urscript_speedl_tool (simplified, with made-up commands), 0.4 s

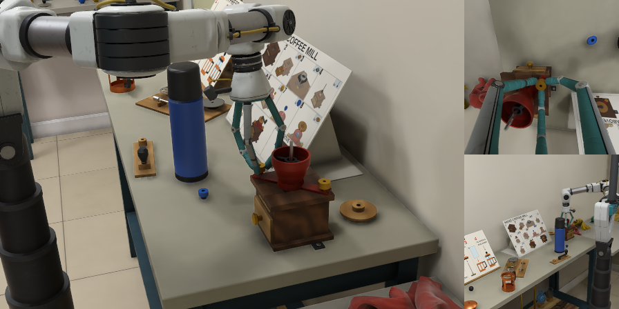R 32 598 1109, 8 99 -14, 26 12 96, 20, tips 0 -17 199, 13 8 199, -14 8 199. Base. Camera 733, -2 46 89, 100 4 0

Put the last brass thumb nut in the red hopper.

speedl(in_tool([-0.022, 0.016, -0.005, -0.17, 0.17, 0.07]), a=5)
rq_move(218)
set_thumb([0.000, -0.014, 0.001])
set_index([0.007, 0.005, -0.003])
set_middle([-0.007, 0.005, -0.003])
set_base([0.000, 0.000, 0.000])
